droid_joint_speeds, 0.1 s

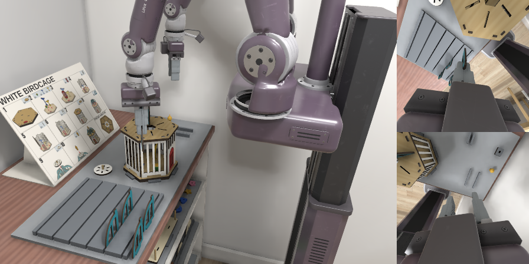R joints 5 9 39 101 0 31 -34, 396 -216 270, 1 0 -100, 50 -87 1, 39. L joints -11 12 41 106 -1 20 -51, 365 132 226, 0 1 -100, -89 -46 -1, 4. Torso joints 866. Base. Camera 29 847 625, 22 -86 -46, -96 -27 4

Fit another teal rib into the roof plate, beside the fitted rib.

[0.00, -0.01, 0.00, 0.01, 0.00, 0.00, 0.00, 0.58, -0.41, -0.07, -0.19, -0.06, -0.12, 0.35, 2.06, 1.00, 0.000, 0.000, 0.000, 0.00]
